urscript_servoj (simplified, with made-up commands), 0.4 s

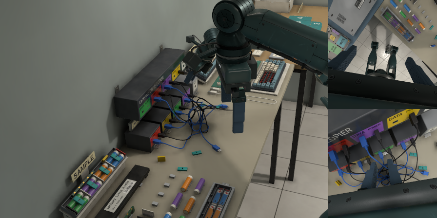R joints 73 84 -61 95 66 -81 48, 478 -565 202, 40 -31 -86, -62 -78 0, 24. L joints 148 10 -126 60 -32 105 -142, 454 102 466, 0 0 -100, 0 -100 0, 110. Torso joints 329. Base. Camera 602 806 915, -1 -85 -52, -100 6 -7
right: servoj([1.2666, 1.4581, -1.0594, 1.6545, 1.1587, -1.4215, 0.8436])
right: rq_move(200)
left: servoj([2.5843, 0.1820, -2.2016, 1.0407, -0.5655, 1.8331, -2.4782])
left: rq_move(0)
set_torso([0.329])
set_base([0.000, 0.000, 0.0000])

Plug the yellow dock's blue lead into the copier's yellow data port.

right: servoj([1.2336, 1.4768, -1.0613, 1.7260, 1.0482, -1.6294, 1.3347])
